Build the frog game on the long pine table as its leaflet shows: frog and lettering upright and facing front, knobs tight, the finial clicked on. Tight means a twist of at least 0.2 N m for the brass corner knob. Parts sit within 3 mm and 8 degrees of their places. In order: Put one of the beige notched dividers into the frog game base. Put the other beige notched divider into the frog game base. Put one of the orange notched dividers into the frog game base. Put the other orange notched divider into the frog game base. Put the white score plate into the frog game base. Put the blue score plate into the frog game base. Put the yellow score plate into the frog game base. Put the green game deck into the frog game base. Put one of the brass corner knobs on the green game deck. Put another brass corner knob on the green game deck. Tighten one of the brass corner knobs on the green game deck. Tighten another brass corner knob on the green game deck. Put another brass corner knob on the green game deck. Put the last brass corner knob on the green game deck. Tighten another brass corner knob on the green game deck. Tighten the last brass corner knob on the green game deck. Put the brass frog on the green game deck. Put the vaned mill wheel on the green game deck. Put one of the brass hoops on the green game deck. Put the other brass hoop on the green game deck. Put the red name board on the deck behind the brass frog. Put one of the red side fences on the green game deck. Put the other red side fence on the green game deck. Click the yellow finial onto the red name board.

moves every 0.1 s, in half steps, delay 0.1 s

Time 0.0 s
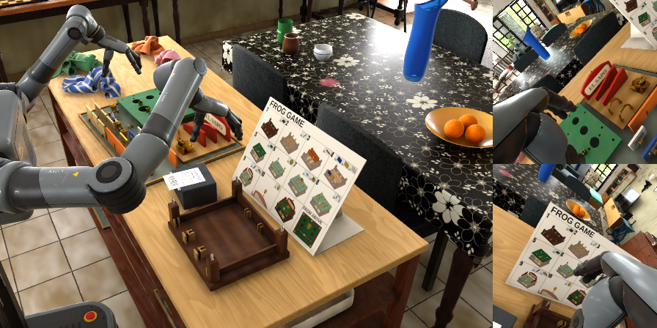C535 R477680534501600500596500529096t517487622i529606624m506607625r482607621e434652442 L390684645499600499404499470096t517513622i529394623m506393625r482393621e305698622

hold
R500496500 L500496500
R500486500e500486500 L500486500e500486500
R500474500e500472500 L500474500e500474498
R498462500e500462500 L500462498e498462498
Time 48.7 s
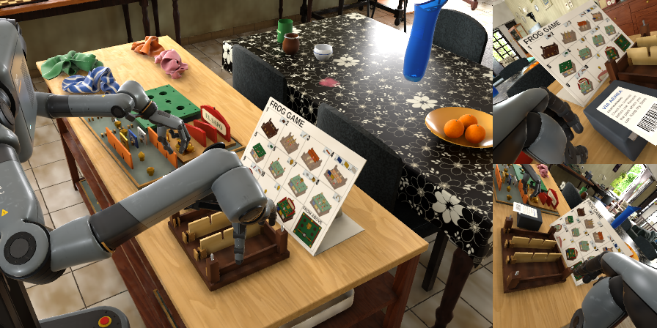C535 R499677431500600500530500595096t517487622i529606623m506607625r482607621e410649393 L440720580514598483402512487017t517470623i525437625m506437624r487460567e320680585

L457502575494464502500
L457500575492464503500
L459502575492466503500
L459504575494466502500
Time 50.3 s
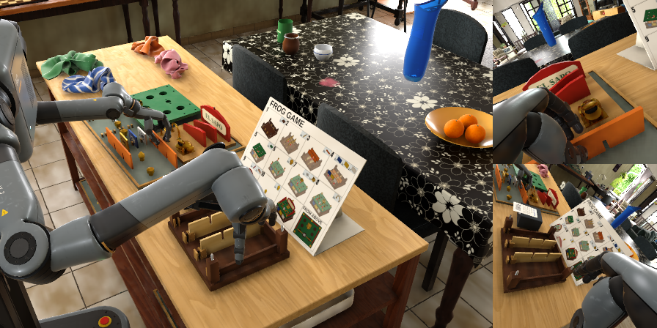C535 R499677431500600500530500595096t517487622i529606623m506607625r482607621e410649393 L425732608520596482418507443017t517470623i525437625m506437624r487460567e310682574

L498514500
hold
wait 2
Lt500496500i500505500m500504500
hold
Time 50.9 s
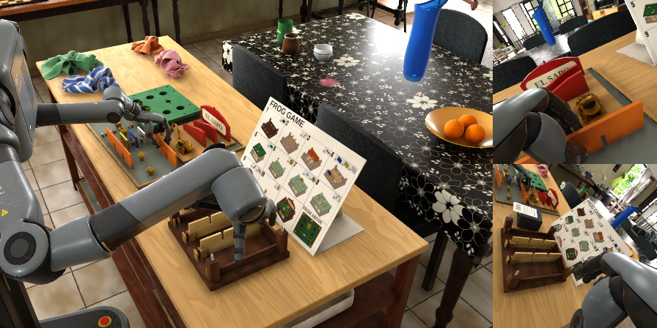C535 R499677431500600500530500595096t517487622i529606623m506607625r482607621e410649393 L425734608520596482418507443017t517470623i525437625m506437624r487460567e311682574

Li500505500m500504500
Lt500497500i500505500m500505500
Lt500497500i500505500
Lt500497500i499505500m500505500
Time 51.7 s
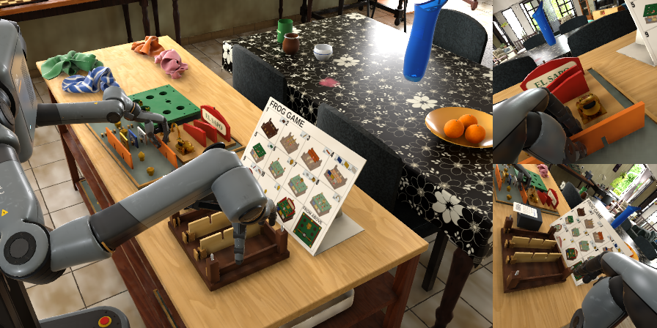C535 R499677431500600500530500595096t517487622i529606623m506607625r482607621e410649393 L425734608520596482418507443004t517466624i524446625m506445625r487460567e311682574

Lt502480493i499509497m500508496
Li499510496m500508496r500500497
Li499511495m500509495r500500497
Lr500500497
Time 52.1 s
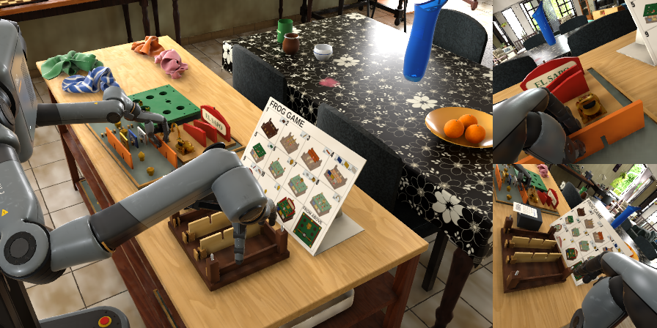C535 R499677431500600500530500595096t517487622i529606623m506607625r482607621e410649393 L425734608520596482418507443001t517463623i524446625m506445624r487460564e311682574

Li499511496r500500497
Lr500500497
hold
L500492500m500508496r500499497
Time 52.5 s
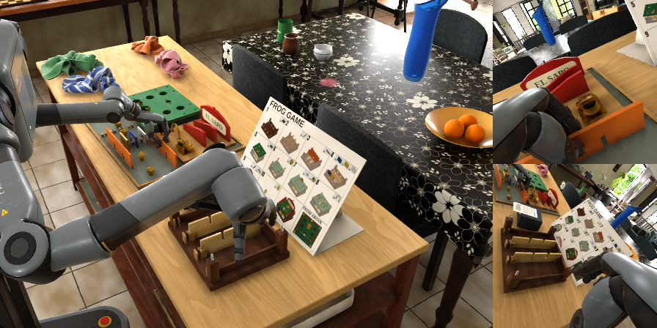C535 R499677431500600500530500595096t517487622i529606623m506607625r482607621e410649393 L425734608520596482418507443001t517463623i524446625m506446624r487460559e311682574

L500476500
L500454500
L500434500r500499499
L509422491
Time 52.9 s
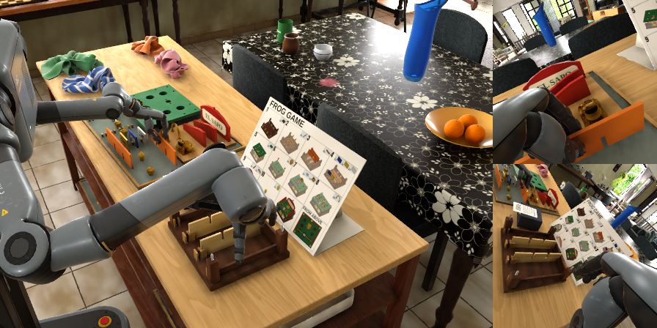C535 R499677431500600500530500595096t517487622i529606623m506607625r482607621e410649393 L425727608520596482418507443001t517463623i524446625m506446624r487459557e309681575

L524420474
L545434455500502500500
L562458438500504500500
L571480429
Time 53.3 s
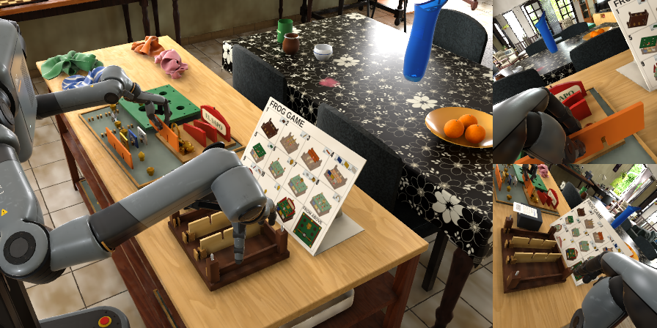C535 R499677431500600500530500595096t517487622i529606623m506607625r482607621e410649393 L430713602520596482418507444001t517463623i524446625m506446624r486458556e313682577

L573494425500502500500
L573498423500504500500
L571498421
L569498421500502500500
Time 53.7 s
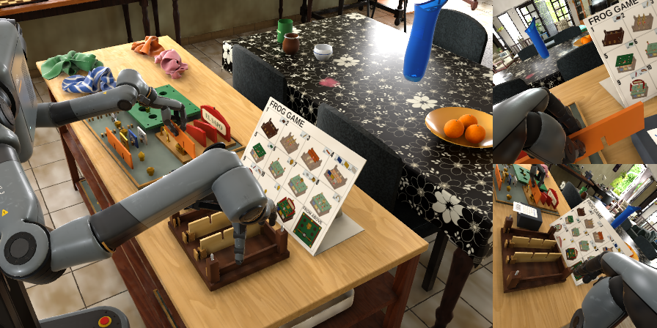C535 R499677431500600500530500595096t517487622i529606623m506607625r482607621e410649393 L448710583519596482416507446001t517463623i524446625m506446624r486458556e332688572

L569500419500502500500
L564500415500504500500e564500496
L560498414e561496508
L556498414500502498500e563494508
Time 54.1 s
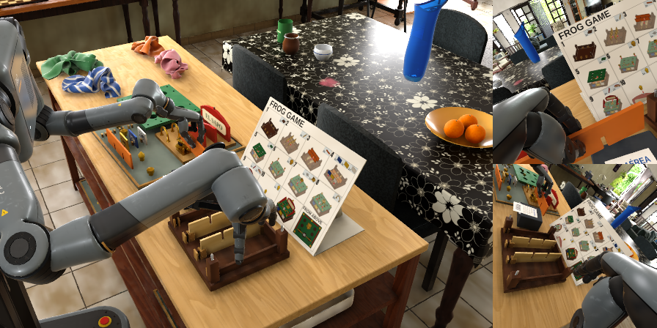C535 R499677431500600500531500595096t517487622i529606623m506607625r482607621e410649393 L462710564519597482415507448001t517463623i524446625m506446624r486458556e347689570

L554498410e565490506
L550498408500504498500e567486507
L548498404e569482507
L544498405498504500500e575476509
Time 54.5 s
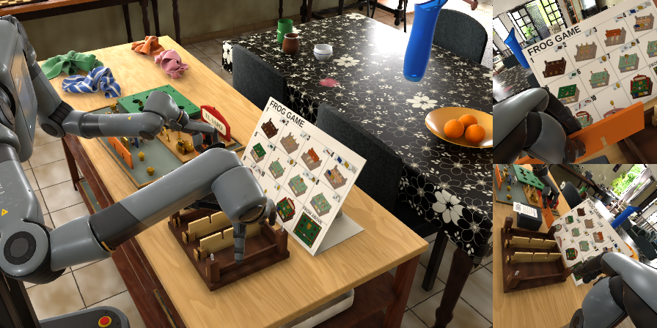C535 R499677431500600500530500595096t517487622i529606623m506607625r482607621e410649393 L474710544519597482414507449001t517463623i524446625m506446624r486458556e363686571

L541498403e579468511
L537498403e582462504
L537498403500504498500e584456496
L537498401e583450486
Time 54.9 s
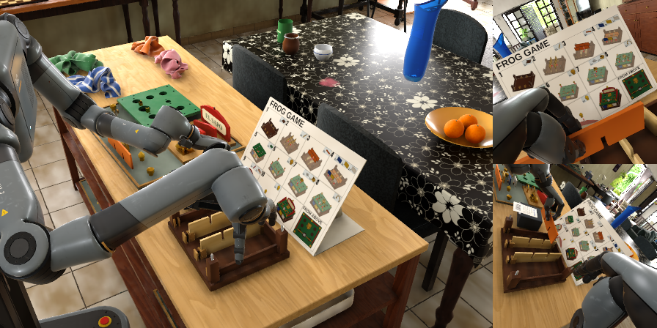C535 R499677431500600500530500595096t517487622i529606623m506607625r482607621e410649393 L482710525519597482414507450001t517463623i524446625m506446624r486458556e376680572

L536498405e574454467
L529504424498502500500e549472455
L517514451e523488462
L506514476
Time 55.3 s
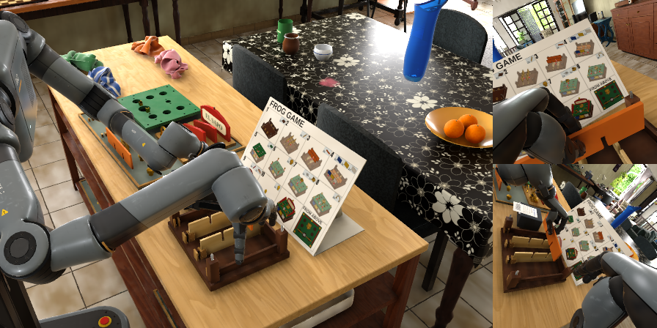C535 R499677431500600500531500595096t517487622i529606623m506607625r482607621e410649393 L489710505519596482413508452001t517463623i524446625m506446624r486458556e392671565

L501506490500502500500
hold
hold
hold
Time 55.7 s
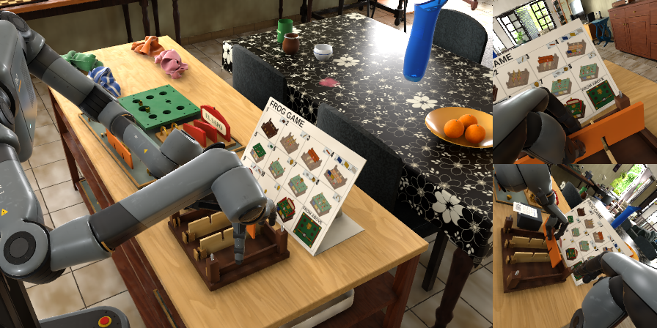C535 R499677431500600500530500595096t517487622i529606623m506607625r482607621e410649393 L490712502518597481412508453001t517463623i524446625m506446624r486458556e393670562

L498510502496496496500
L496520504494494494500
L496526504496496496500
L500528502
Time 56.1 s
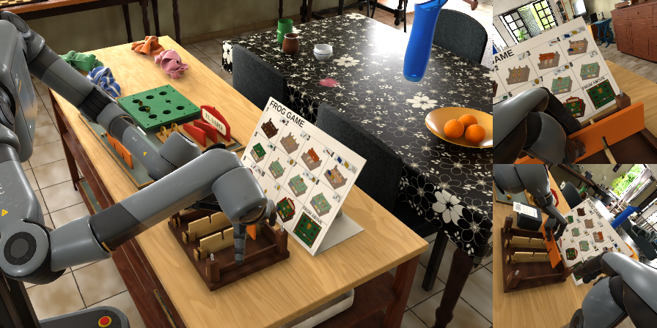C535 R499677431500600500530500595096t517487622i529606623m506607625r482607621e410649393 L490715502521595479414508450001t517463623i524446625m506446624r486458556e391672562

L500532500
L500528500
L500516500
hold
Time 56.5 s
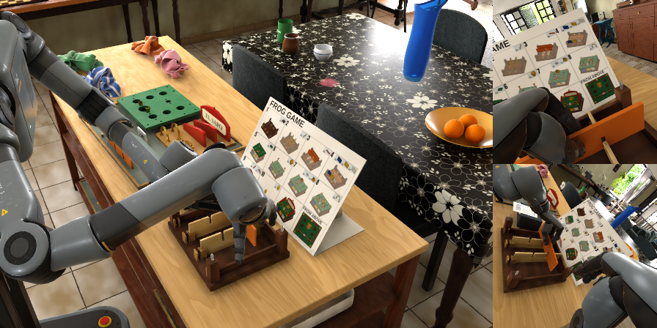C535 R499677431500600500530500595096t517487622i529606623m506607625r482607621e410649393 L490721503521595479414508450001t517463623i524446625m506446624r486458556e390673561

hold
hold
hold
L498502500500498500500
L498504500502498500500
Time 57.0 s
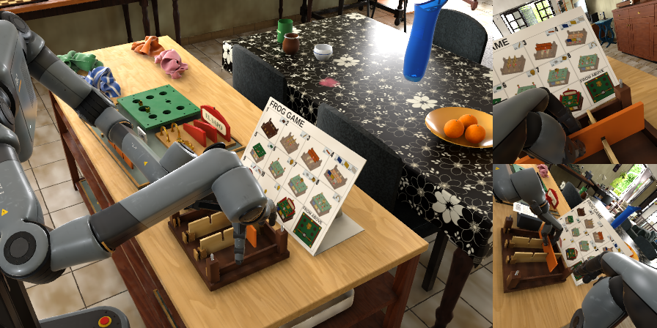C535 R499677431500600500530500595096t517487622i529606623m506607625r482607621e410649393 L490722503522595479414509449001t517463623i524446625m506446624r486458556e390673560

L498506500
L500506500
L500506500
L500506502
